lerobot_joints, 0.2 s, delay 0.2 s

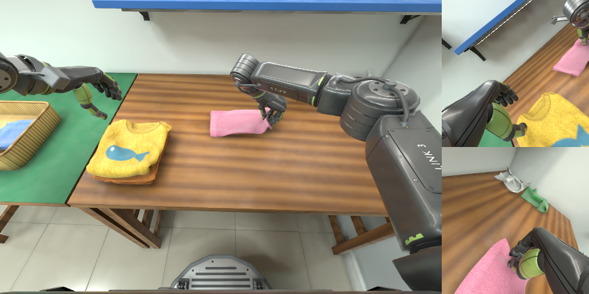R joints 87 13 -98 63 -118 105 -45, 599 -166 32, 9 0 -100, 7 -100 0, 1, tips 15 36 124, 21 51 126, 4 51 127, -13 47 121, -28 49 109. L joints 83 77 -69 118 77 -59 29, 484 287 175, 15 -12 -98, -95 27 -17, 49, tips 15 -15 124, 21 -79 125, 4 -79 125, -12 -80 121, -27 -82 109. Torso joints 306. Base. Head 0 52. Camera 98 2 488, 62 0 -78, 0 -100 0
{"right_j1.pos": 87.4, "right_j2.pos": 13.2, "right_j3.pos": -97.5, "right_j4.pos": 62.5, "right_j5.pos": -117.9, "right_j6.pos": 104.9, "right_j7.pos": -44.6, "right_grip.pos": 1, "right_thumb_x.pos": 14.8, "right_thumb_y.pos": 35.5, "right_thumb_z.pos": 124.0, "right_index_x.pos": 21.4, "right_index_y.pos": 51.2, "right_index_z.pos": 125.9, "right_middle_x.pos": 4.1, "right_middle_y.pos": 51.3, "right_middle_z.pos": 127.3, "right_ring_x.pos": -13.0, "right_ring_y.pos": 47.4, "right_ring_z.pos": 121.3, "right_little_x.pos": -28.0, "right_little_y.pos": 49.3, "right_little_z.pos": 109.3, "left_j1.pos": 82.9, "left_j2.pos": 76.7, "left_j3.pos": -69.0, "left_j4.pos": 117.6, "left_j5.pos": 77.4, "left_j6.pos": -59.1, "left_j7.pos": 29.3, "left_grip.pos": 51, "left_thumb_x.pos": 15.0, "left_thumb_y.pos": -14.7, "left_thumb_z.pos": 124.2, "left_index_x.pos": 20.8, "left_index_y.pos": -78.9, "left_index_z.pos": 125.3, "left_middle_x.pos": 3.9, "left_middle_y.pos": -79.1, "left_middle_z.pos": 125.3, "left_ring_x.pos": -12.2, "left_ring_y.pos": -80.2, "left_ring_z.pos": 121.3, "left_little_x.pos": -27.1, "left_little_y.pos": -81.9, "left_little_z.pos": 108.7, "t1.pos": 306.2, "forward.pos": 0.0, "left.pos": 0.0, "turn_left.pos": 0.0, "pan.pos": -0.1, "tilt.pos": 51.5}

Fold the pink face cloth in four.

{"right_j1.pos": 89.4, "right_j2.pos": 10.7, "right_j3.pos": -96.6, "right_j4.pos": 61.4, "right_j5.pos": -116.7, "right_j6.pos": 107.4, "right_j7.pos": -44.6, "right_grip.pos": 0, "right_thumb_x.pos": 20.9, "right_thumb_y.pos": 76.9, "right_thumb_z.pos": 101.9, "right_index_x.pos": 18.4, "right_index_y.pos": 26.4, "right_index_z.pos": 113.0, "right_middle_x.pos": 5.2, "right_middle_y.pos": 35.4, "right_middle_z.pos": 118.2, "right_ring_x.pos": -13.0, "right_ring_y.pos": 47.1, "right_ring_z.pos": 121.1, "right_little_x.pos": -27.9, "right_little_y.pos": 49.9, "right_little_z.pos": 109.3, "left_j1.pos": 82.9, "left_j2.pos": 76.6, "left_j3.pos": -69.0, "left_j4.pos": 117.6, "left_j5.pos": 77.3, "left_j6.pos": -59.1, "left_j7.pos": 29.3, "left_grip.pos": 51, "left_thumb_x.pos": 15.1, "left_thumb_y.pos": -14.4, "left_thumb_z.pos": 124.2, "left_index_x.pos": 20.7, "left_index_y.pos": -79.0, "left_index_z.pos": 125.3, "left_middle_x.pos": 3.9, "left_middle_y.pos": -79.1, "left_middle_z.pos": 125.4, "left_ring_x.pos": -12.3, "left_ring_y.pos": -80.0, "left_ring_z.pos": 121.3, "left_little_x.pos": -27.0, "left_little_y.pos": -81.8, "left_little_z.pos": 108.8, "t1.pos": 306.3, "forward.pos": 0.0, "left.pos": -0.1, "turn_left.pos": 0.0, "pan.pos": 0.1, "tilt.pos": 51.5}
